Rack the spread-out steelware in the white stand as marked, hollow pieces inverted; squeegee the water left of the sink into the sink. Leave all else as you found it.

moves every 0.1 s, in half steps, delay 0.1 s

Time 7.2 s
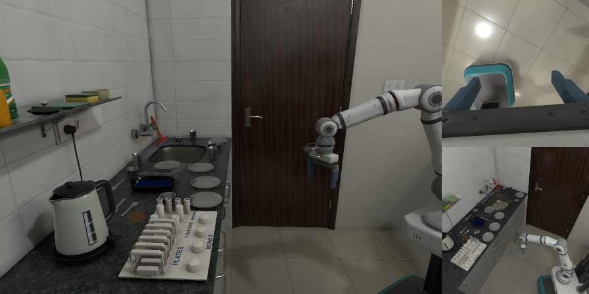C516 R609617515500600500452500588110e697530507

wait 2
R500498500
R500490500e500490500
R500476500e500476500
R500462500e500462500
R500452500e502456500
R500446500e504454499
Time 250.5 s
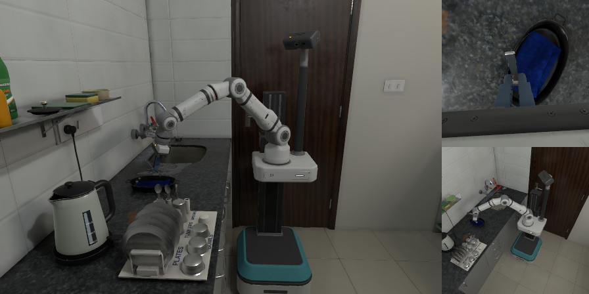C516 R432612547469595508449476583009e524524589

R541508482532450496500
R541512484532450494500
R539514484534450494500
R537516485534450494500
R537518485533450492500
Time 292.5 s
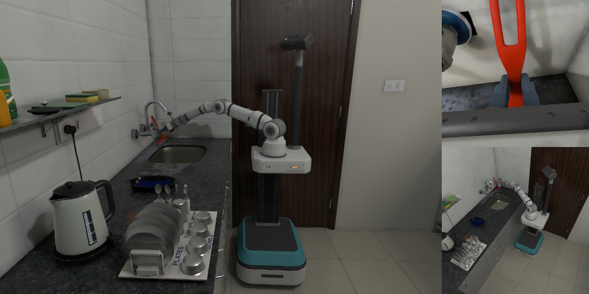C516 R385620772412547511513500599018e509560715

R562462477482504494500
R575468471470508489500
R583474461459512483500
R587482452454514480500
R582490439452514479500
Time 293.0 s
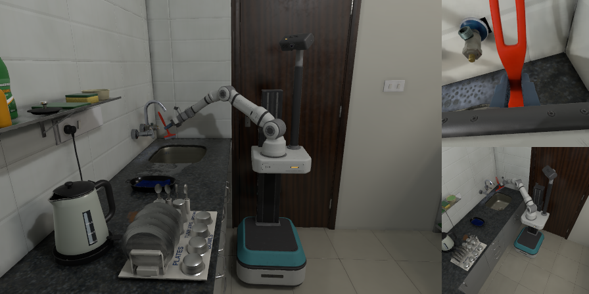C516 R403612764418556504521523595018e520537710

R575498428451514477500
R568506417455514474500
R562510409456512472500
R554516400459512469500
R548522394461512466500
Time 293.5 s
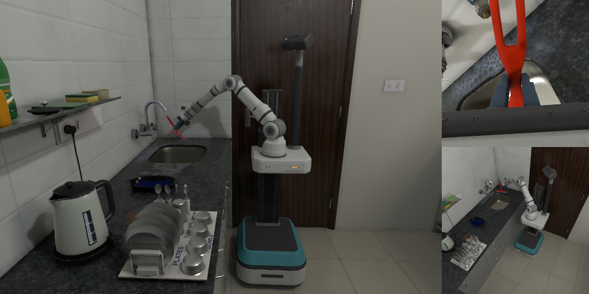C516 R422612743432572487541552575018e528523702

R542524387465512465500
R539526381469510464500
R534528376472510462500
R527528374476510461500
R522528371482508459500
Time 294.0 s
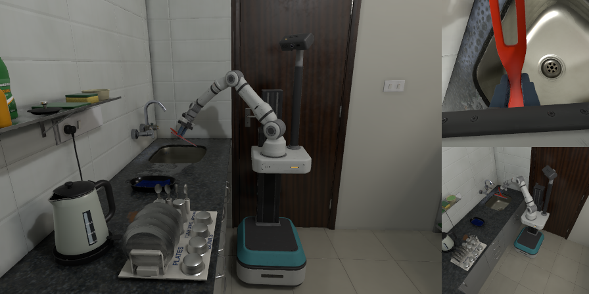C516 R433619712455584471566553553018e527518691

R520528370488506460500
R516526371492508461500
R511524370497508462500
R506520371504508464500
R502516372508508467500
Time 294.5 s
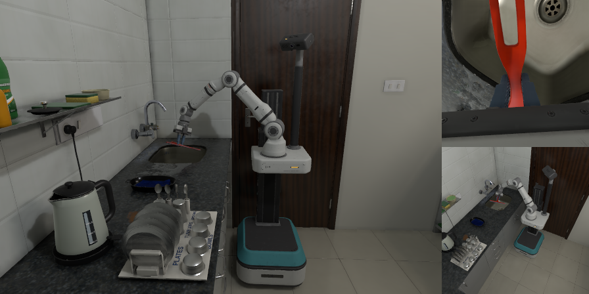C516 R437626677485593467585529544018e519520676

R498514375513510470500
R492512376516512473500
R487508380522516480500
R481506381527520485500
R476504384531526490500
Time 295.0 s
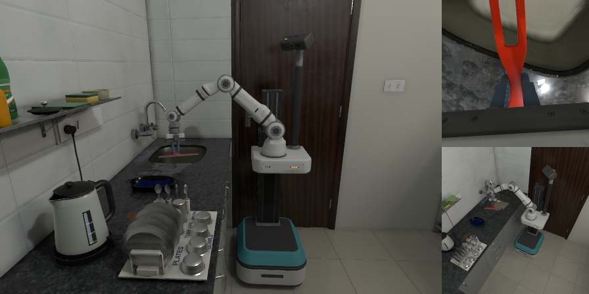C516 R436629644506598483593501536018e512526655

R472504387532530496500
R469502397534534504500
R467502407535536510500
R470504429530534513500
R478506452522528513500
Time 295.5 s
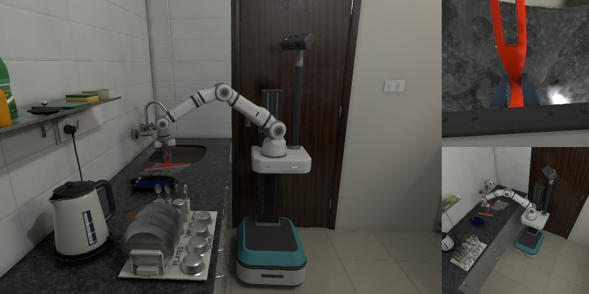C516 R428630617504599513600495506018e507538634

R488510474513518509500
R493514487505510505500
R497516497502504501500
R500514500
hold
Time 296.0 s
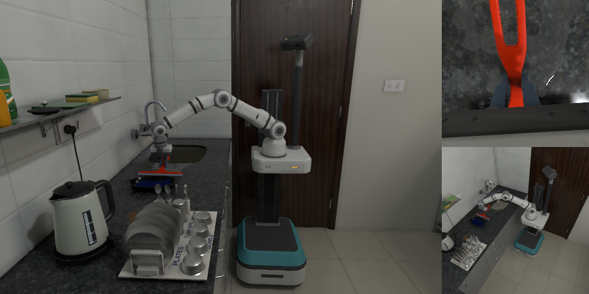C516 R425634611501598522600501494018e505542630

R500502500
hold
hold
hold
R500504500
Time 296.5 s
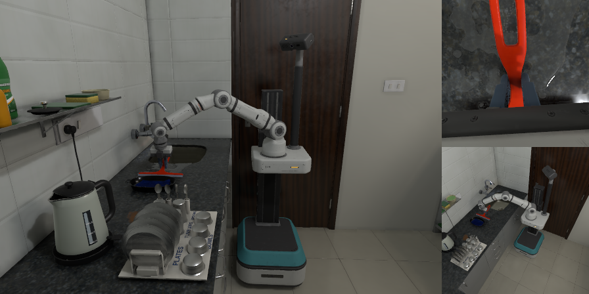C516 R425634611501598521600501494018e505542630

R498510500
R498518500500502498500
R498520499
R498516499
R498508500502500501500
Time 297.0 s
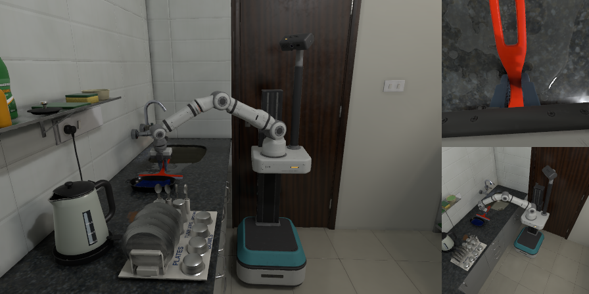C516 R425638611502598521600499493018e504545629

hold
hold
hold
hold
R499500504506500501500
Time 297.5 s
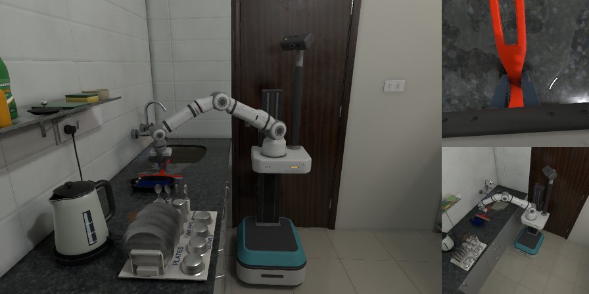C516 R425638611502598521600499493018e504545629

R500496510510500500500
R501498520510500500500
R502500533
R503502547
R505504554
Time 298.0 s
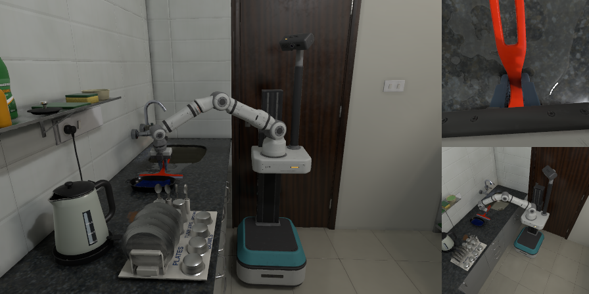C516 R425637616502597525600500493018e504544631

R506504556
R506504556
R504500557
R504500557
R503500555
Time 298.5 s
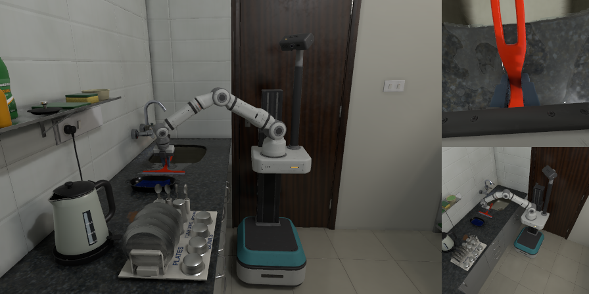C516 R426638631502597526600500493018e505539639

R505500554
R505500554
R505502554
R505502554
R503500555
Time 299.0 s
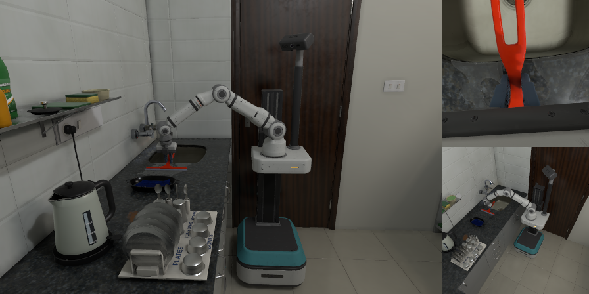C516 R427639645502597525600500493018e505536646

R503500555
R505500554
R505500552
R505502554
R503502555
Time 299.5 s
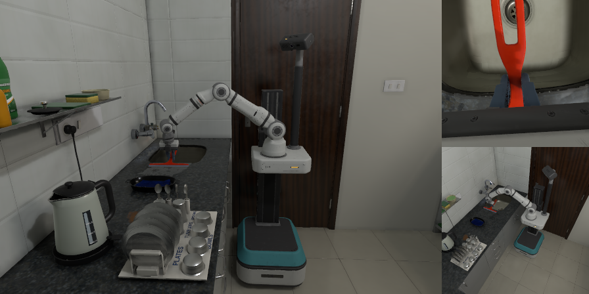C516 R428639660502597526600500493018e506534653

R503502555
R503502555
R505502552
R503500547
R503498538
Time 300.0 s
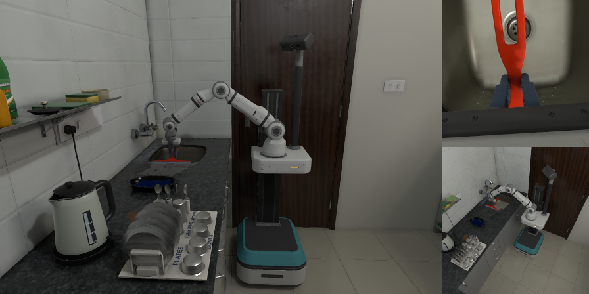C516 R429639674502597525600500493018e506533660

R503488528
R500478518
R499470504500502500500
R496470491502504500500
R490474459502506500500
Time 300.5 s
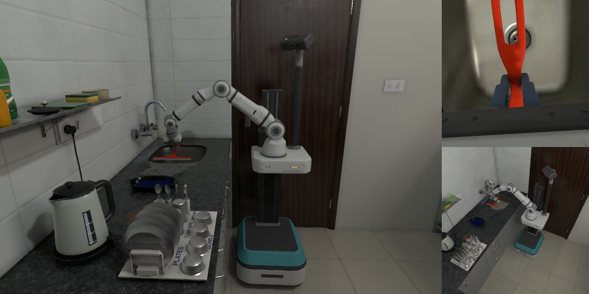C516 R429634679502597526600500492018e508530662

R482484428504508499500
R474490401504510499500
R470492386504510499500
R469494380502510500500
R468498378502510500500
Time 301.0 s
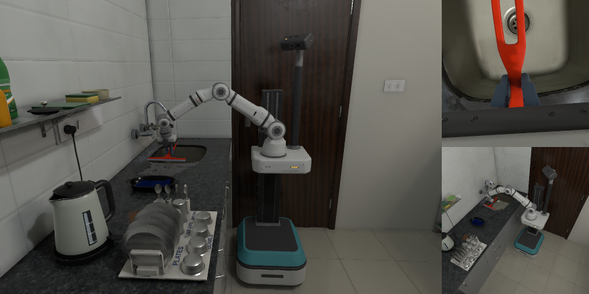C516 R423630656505596529599499484018e504538648

R466502379502508500500
R469506382504508499500
R472508394504510501500
R478510409502508501500
R484512434500506500500
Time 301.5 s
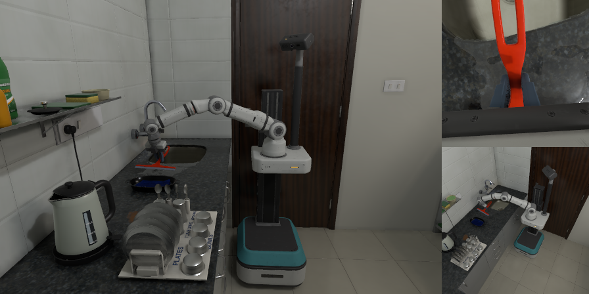C516 R415632626508595532597500476018e497558632

R492516459500506500500
R495522481
R499524494
R498520500
R500512500
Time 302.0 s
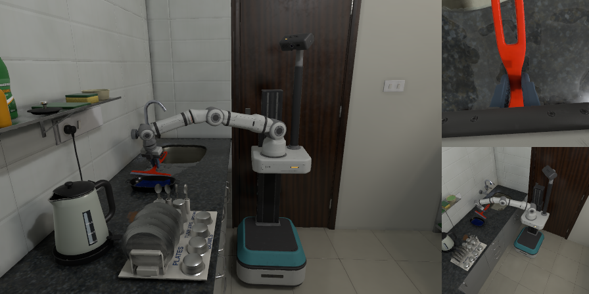C516 R414637618509594531596500473018e495567629

R500506500
R500502502502500500500
R500502502
hold
hold
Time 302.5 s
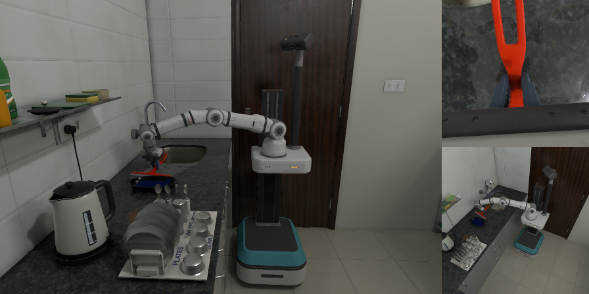C516 R413638618509595531596500473018e495567629

R501504506504500499500
R503504514506500499500
R507504529
R508502541
R508500550502500501500
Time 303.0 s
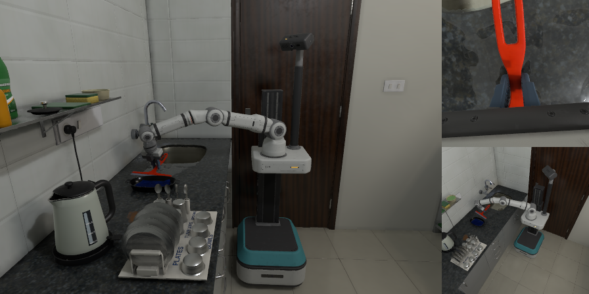C516 R414638621510594533596499473018e495563631

R509498553
R511500555
R512500557
R511500555
R509500555
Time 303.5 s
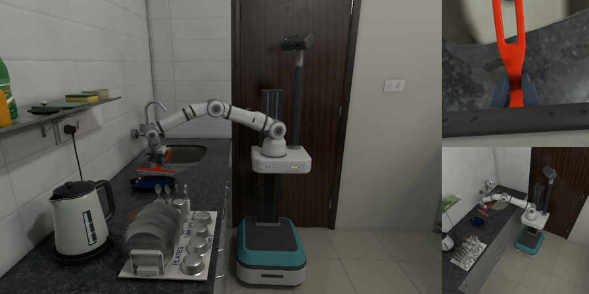C516 R417638636510594534596500473018e497553639

R509500555
R511500555
R511500555
R511500555502500500500
R509500555
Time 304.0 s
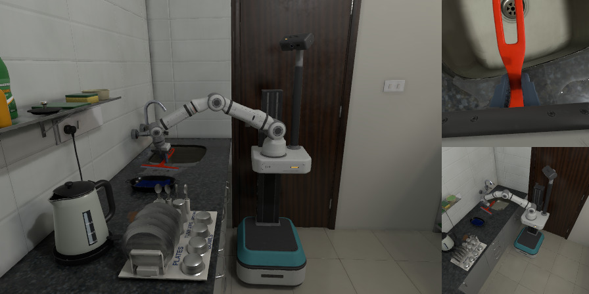C516 R420638651510594533596500473018e499547646

R509500555
R511500555
R511500555
R511498555
R511500555
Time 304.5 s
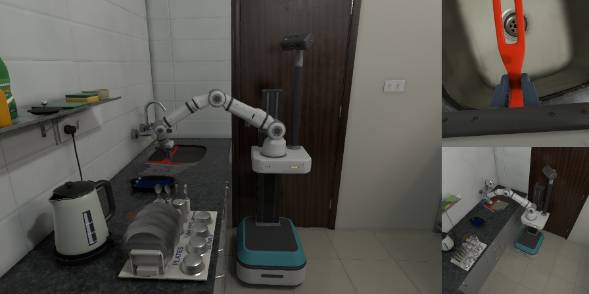C516 R423639665510594534596500473018e500542654

R511500553
R511500553
R509498553
R511500553
R509498545
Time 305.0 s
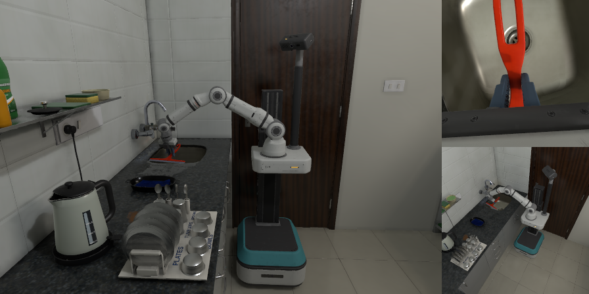C516 R425639680510594534596500472018e502539661

R507496535
R504484524
R504472516
R503468497500496500500
R506474476502490500500
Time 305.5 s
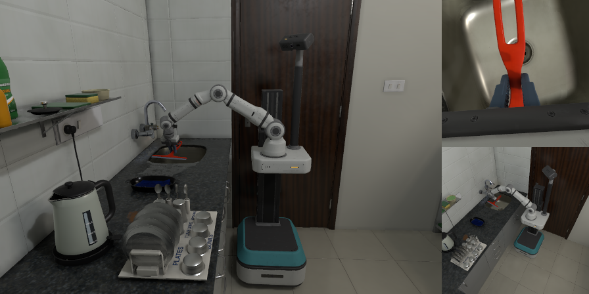C516 R427635687510594534596500473018e504536664

R508480440504486499500
R514486412504484499500
R519490390502482500500
R522494379502482500500
R523496375502482500500
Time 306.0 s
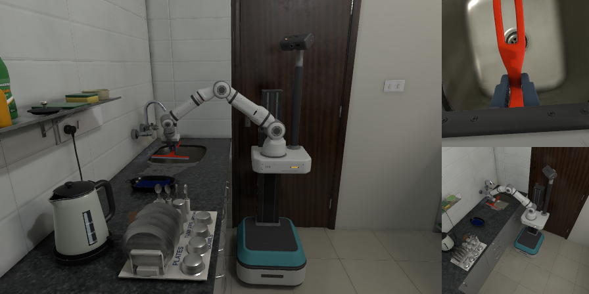C516 R431631667505593538599500487018e509530651

R523500373502482500500
R521502374502482500500
R521504375502482500500
R518508387502482500500
R515510402504484499500
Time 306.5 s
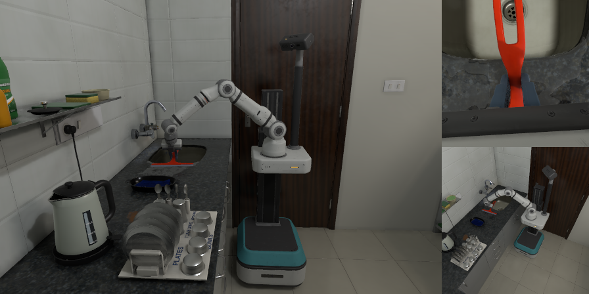C516 R436631633498591540600500504018e513530634

R509514428502486500500
R505516452502488500500
R503520477
R502524491
R500522500
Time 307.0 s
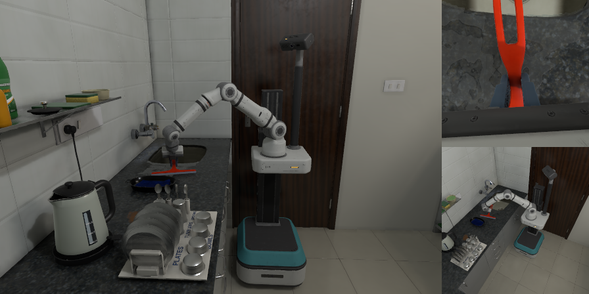C516 R438636619495590542599500514018e513533627

R500512500
R500508500
R500506500
R500504500502500500500
hold
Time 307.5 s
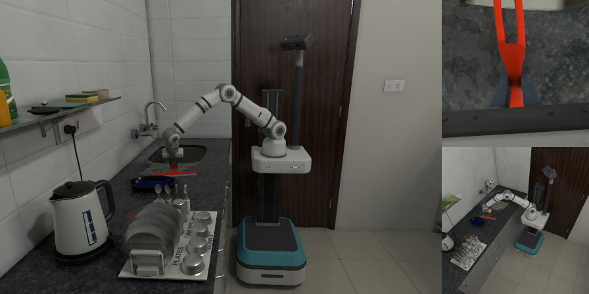C516 R438638619495591541599500514018e512534627

R500504502
R499502506506500501500
R501500512511500502500
R500500525
R501502537
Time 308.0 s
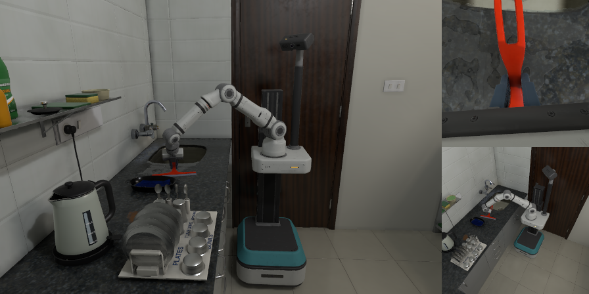C516 R438638620494590544599500514018e512534627

R499502548
R501500553
R499500556
R501500555
R501500555
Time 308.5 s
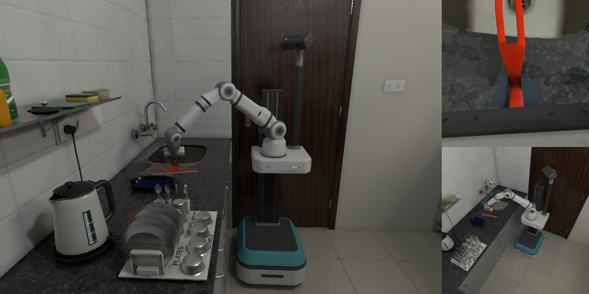C516 R438638633494589545599500514018e512531634

R499500556502500500500
R499500554
R499500556
R501500555
R501500555
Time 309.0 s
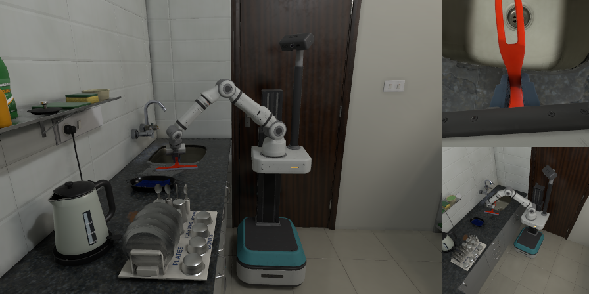C516 R438638648494589545599500514018e512528641

R499500554
R501502553
R501502555
R499500556
R499500556
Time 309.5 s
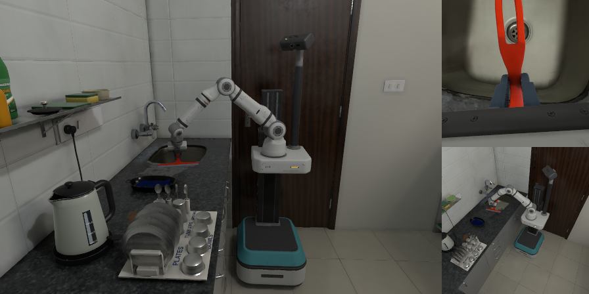C516 R438638662494589545599500514018e512526649

R501502555
R501502555
R499502554
R499500554
R500500551
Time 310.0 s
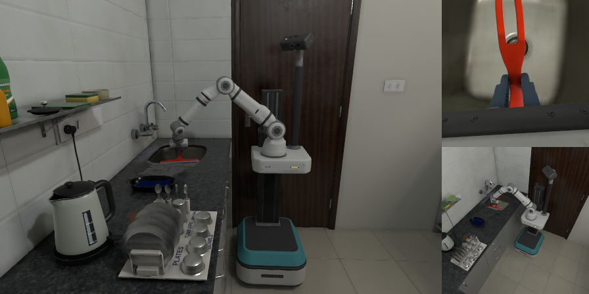C516 R438639677494589545599500514018e512526656

R500498543
R499494531
R499484523
R500474518
R501474514
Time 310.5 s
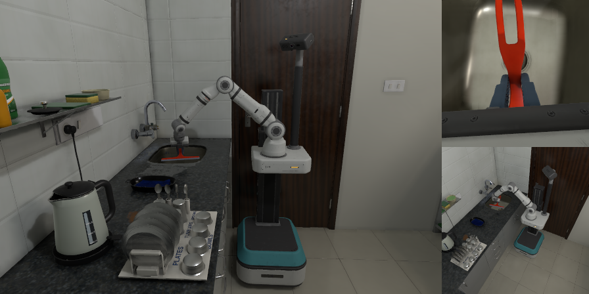C516 R438636687494589545599500514018e513524660

R500480510
hold
hold
hold
hold
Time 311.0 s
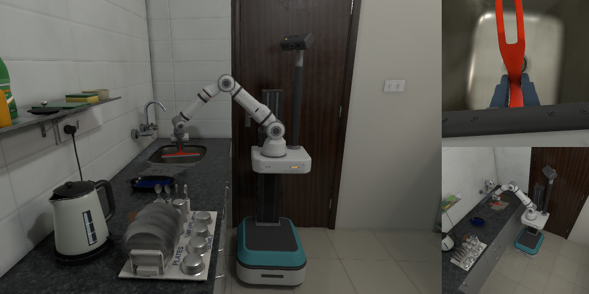C516 R438633688494589545599500514018e514523661

R500488500
R499478502498498500500
R493478514491494498500
R487484530483490496500
R483486547472484496500
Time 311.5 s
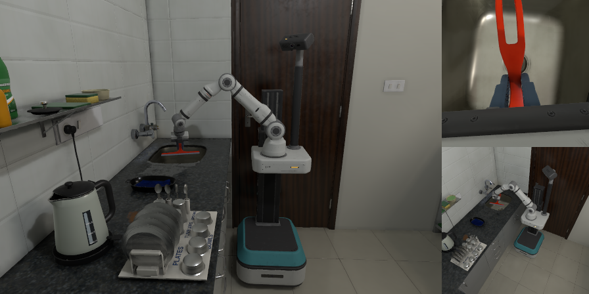C516 R437630690494591541599499517018e516522664

R482484560465476498500
R482474568463470507500
R483466572465466515500
R487458571470464522500
R488454571478464526500
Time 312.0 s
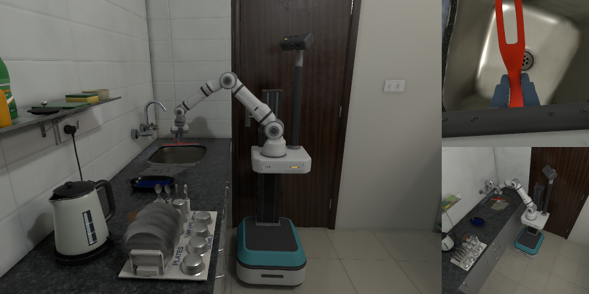C516 R432623707482598509591513539018e521520681

R492448570485464532500
R492446570491464537500
R492446570498466542500
R487448571507468544500
R486452569515472544500
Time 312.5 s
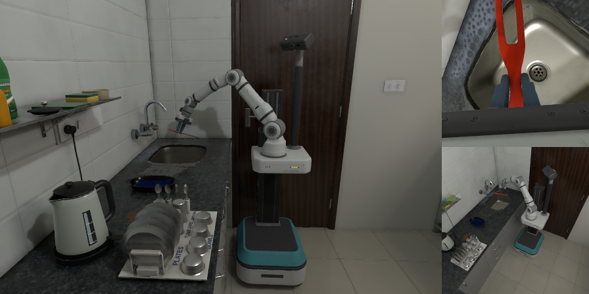C516 R429609726452587489564544563018e531516693

R482456568519474543500
R476466570525476541500
R470476569533480541500
R461488567538484538500
R451500568541486533500
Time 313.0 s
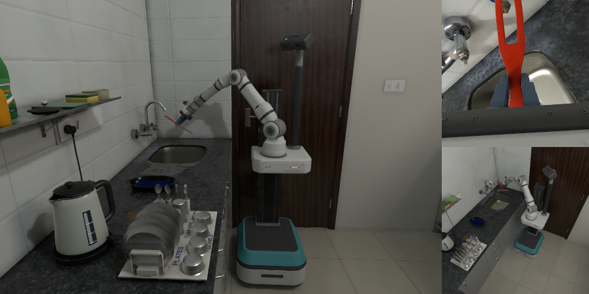C516 R423600745424565492530545584018e533519701

R438520567544488528500
R427538565547490525500
R423548556545492522500
R423554548541494517500
R436550534532496513500
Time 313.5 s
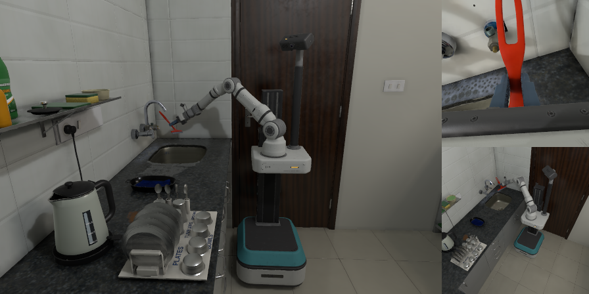C516 R405608762411545506514514598018e520537711

R450542523523498509500
R462532513
R469528508504500501500
R479520507
R489512505
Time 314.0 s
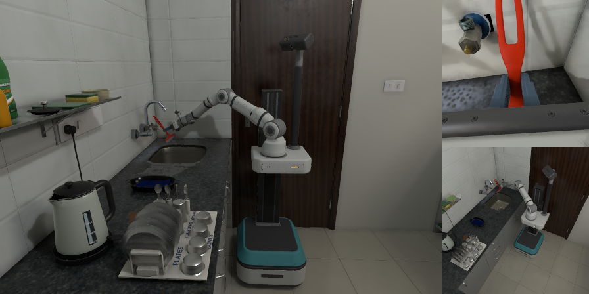C516 R394618767409540511513501599018e513550714

hold
hold
R500500498
hold
hold
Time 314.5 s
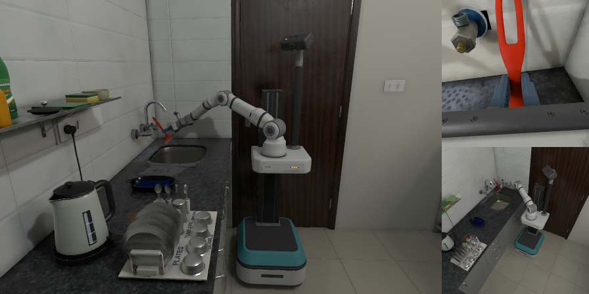C516 R393619768409540511513501599018e513551714

hold
R494500501
R486500503502500501500
R479502505
R473504507
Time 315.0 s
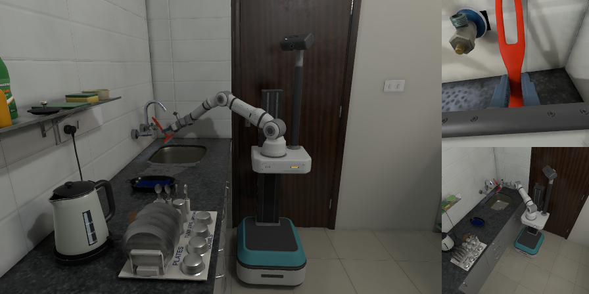C516 R391619768409539512513500599018e511554714

R469504508
R469506508
R470506505
R474510502
R484510500
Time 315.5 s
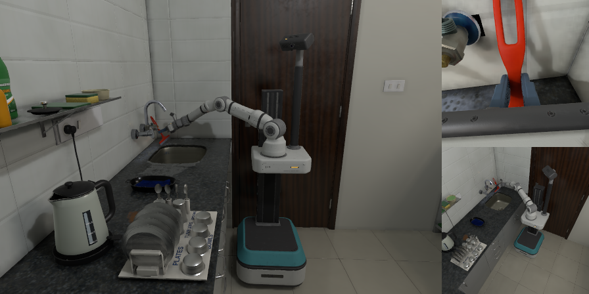C516 R384621771408538512512500599018e508564715

R492508500
hold
hold
hold
hold
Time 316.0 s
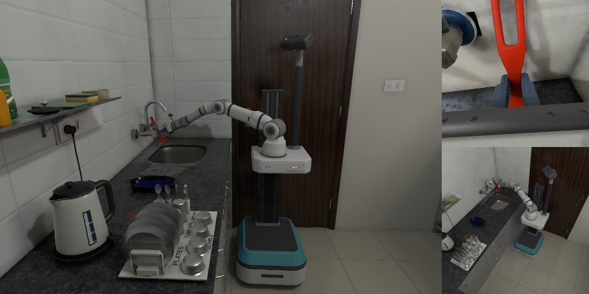C516 R382622771408538512513500599018e507566715

hold
R500502498501500498526
hold
hold
hold
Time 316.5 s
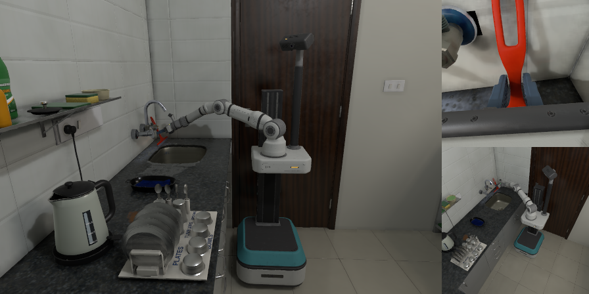C516 R382623771409539512513499599032e507566715

hold
hold
R508496498
R518492498
R536482495
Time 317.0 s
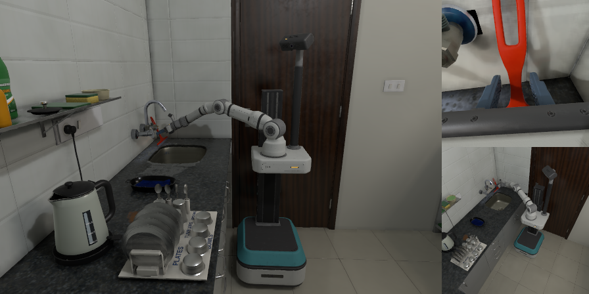C516 R383622770409539512513499599043e508563715

R555476491
R572466482500498498500
R584462473499496494500
R593456459499496488500
R599452443500494484500
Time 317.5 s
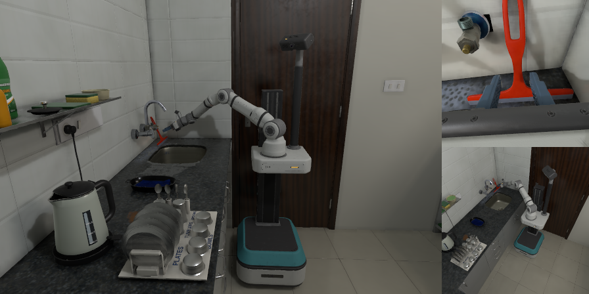C516 R401614766410541511511499599043e519539711

R599450426502492481500
R595454415501492479500
R586456407501490477500
R581456402500490475500
R574456400500490475500
